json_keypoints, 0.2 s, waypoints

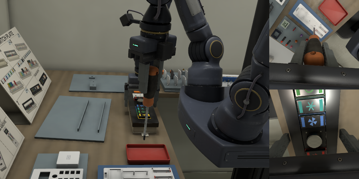R 319 -133 47, 0 0 -100, 100 0 0, 105. L 364 252 281, 0 -1 -100, -79 -61 1, 33. Base. Camera 481 869 529, -12 -91 -38, -99 10 7
{"right": {"points": [319.2, -132.2, 167.4, 256.6, -132.6, 47.3, 382.1, -132.8, 47.4]}, "left": {"points": [364.1, 252.7, 400.6, 342.7, 236.0, 280.8, 384.6, 268.2, 280.5]}, "base": [0.0, 0.0, 0.000]}

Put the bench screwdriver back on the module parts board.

{"right": {"points": [319.1, -132.2, 168.9, 256.5, -132.6, 48.8, 382.0, -132.9, 48.9]}, "left": {"points": [364.2, 252.5, 400.9, 355.9, 245.9, 281.0, 371.7, 258.1, 280.9]}, "base": [0.1, 0.0, 0.000]}
